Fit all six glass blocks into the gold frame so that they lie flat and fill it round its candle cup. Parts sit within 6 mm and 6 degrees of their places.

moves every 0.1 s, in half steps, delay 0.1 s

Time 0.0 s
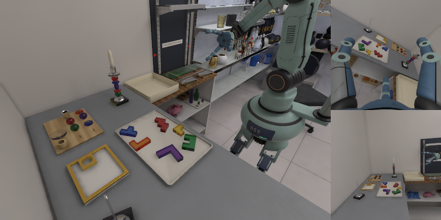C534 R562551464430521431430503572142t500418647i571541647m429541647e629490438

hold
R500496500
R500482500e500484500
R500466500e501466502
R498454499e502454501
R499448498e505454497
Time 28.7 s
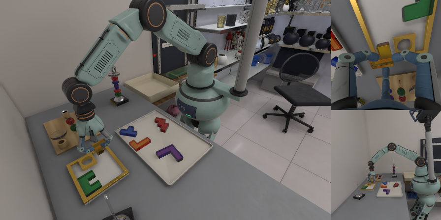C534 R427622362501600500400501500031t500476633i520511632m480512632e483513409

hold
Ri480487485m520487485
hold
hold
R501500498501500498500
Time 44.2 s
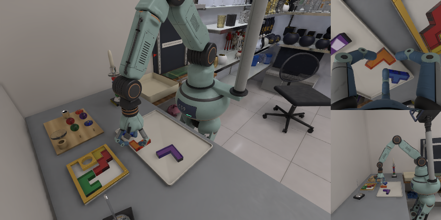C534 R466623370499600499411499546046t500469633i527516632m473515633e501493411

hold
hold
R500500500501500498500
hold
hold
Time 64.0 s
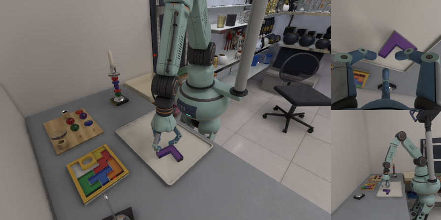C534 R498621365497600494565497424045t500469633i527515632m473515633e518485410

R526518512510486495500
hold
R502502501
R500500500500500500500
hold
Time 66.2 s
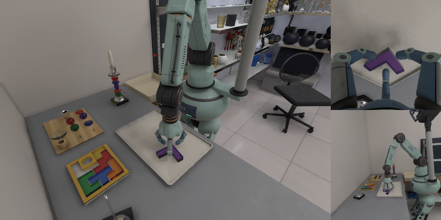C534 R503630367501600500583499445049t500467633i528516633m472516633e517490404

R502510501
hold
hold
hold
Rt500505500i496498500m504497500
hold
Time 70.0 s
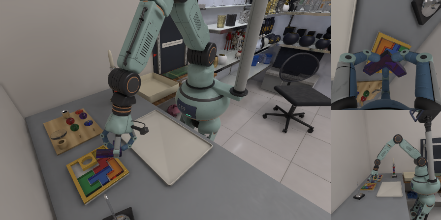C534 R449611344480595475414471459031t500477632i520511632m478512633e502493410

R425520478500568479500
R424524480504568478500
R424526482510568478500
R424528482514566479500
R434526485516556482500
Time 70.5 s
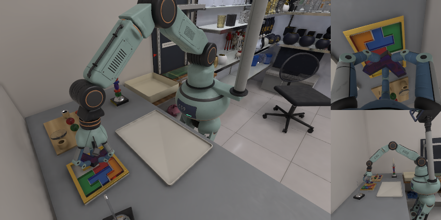C534 R431617340488599491401489513031t500477632i520511632m478512633e488516401

R443524488515546484500
R459520492513532491500
R476518495507518496500
R488508497502508499500t500514492i479492486
hold
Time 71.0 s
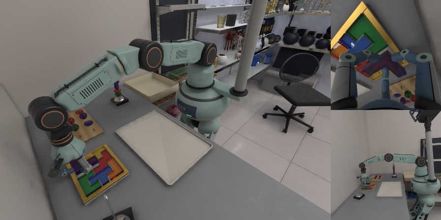C534 R420623338498600505410497544031t500478632i520511632m478512633e481544396

hold
R500498500
hold
hold
Rm524487480
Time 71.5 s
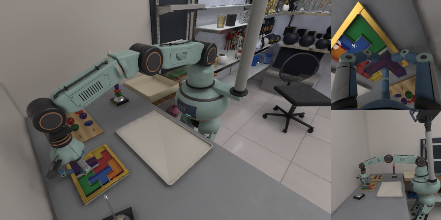C534 R419623338498600504410496544031t500478632i520511632m478512633e481544396

R498500499501500498500
R496504501501502496500
R496508501501502496500
R498508499
R500508500
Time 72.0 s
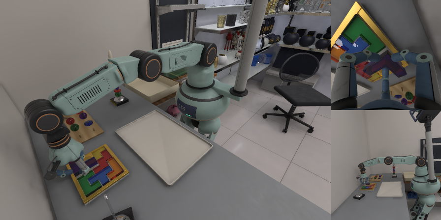C534 R419625338500600505411498545031t500478632i520511632m478512633e480551396

R502506501
R502504501
R504502499500498500500
R504504499
R504504501
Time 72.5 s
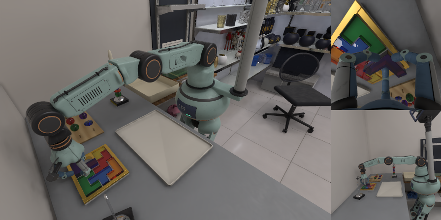C534 R419627338500600505410498544031t500478632i520511632m478512633e480550396

R502506501
R500504500
R500504500
R499504502t500513492i479493487m524487479
R499504502
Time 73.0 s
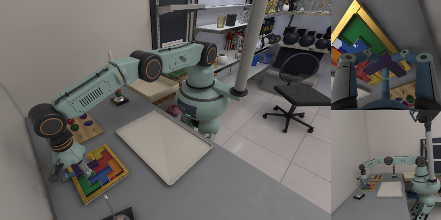C534 R420628338500600505410498544031t500478632i520511632m478512633e480550396

hold
hold
R500500500t500512493i482492489m523488481
Rt500505497i491497496m511494493
Rt500499500i500501500m499500500
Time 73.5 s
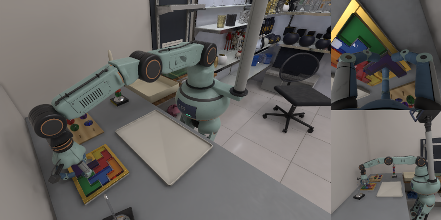C534 R419628338500600505410498544031t500478632i520511633m478512633e480551396

Rt500497500i502501500m498501500
Rt500495500i504502500m496502500
Rt500494500i506503500m496503500
hold
Ri503502500
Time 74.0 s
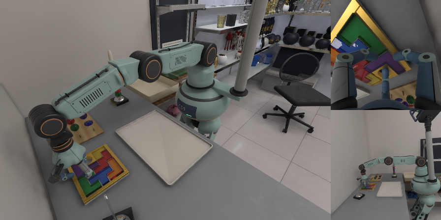C534 R419628338500600505410498544042t500471632i525514633m474514633e480551396

hold
hold
hold
R500490500t500496503i506504506m494504505
R502476501t500490510i515510513m485509513
R503456503494500505500t500471514i524515513m476515512
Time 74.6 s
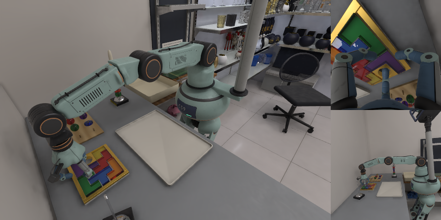C534 R420626338500600505410498544055t500467636i532518639m468518639e480549396

R507440506487500509500t500466511i531518508m469518508
R513430514483500514500t500462505i531518502m469518502
R517430520482500518500t500474501
R521430521483500516500t500484499
R524432524483500516500
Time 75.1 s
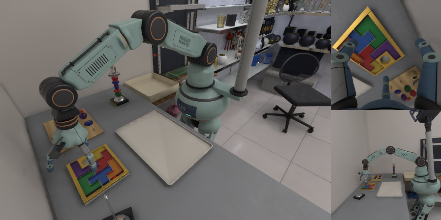C534 R423608341487599490411493544142t500420647i570541646m430541646e488513404

R527434529483500516500
R529436529483500514500
R526442526487500511500
R522452523489500509500
R518468518492500506500
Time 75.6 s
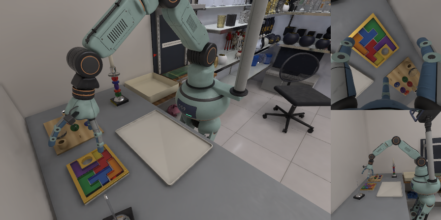C534 R429591348475594476412488546142t500418647i571541646m429541646e499491416

R512480510495500503500
R505492504
hold
hold
hold
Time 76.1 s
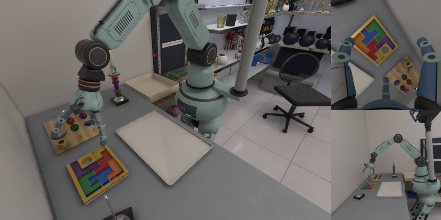C534 R431589349474593473412488546142t500418647i571541646m429541646e501488419

hold
hold
hold
hold
hold
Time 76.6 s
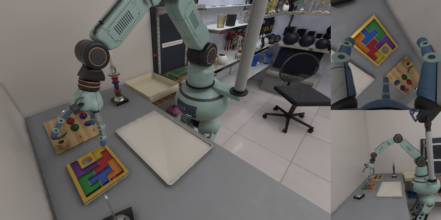C534 R431589349474593473412488546142t500418647i571541646m429541646e501488419

done
